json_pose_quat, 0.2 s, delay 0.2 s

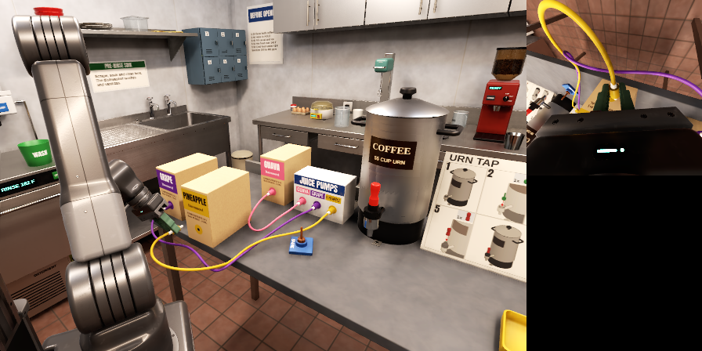R 162 351 919, 55 -13 -82, -50 74 -45, 17. Camera 182 -461 1396, 29 88 -38, 94 -33 -4
{"arm": {"position": [0.162, 0.351, 0.919], "rotation": [0.249, -0.326, 0.898, -0.161], "gripper": 0.017}}

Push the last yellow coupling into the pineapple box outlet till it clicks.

{"arm": {"position": [0.176, 0.331, 0.894], "rotation": [0.255, -0.334, 0.889, -0.183], "gripper": 0.000}}
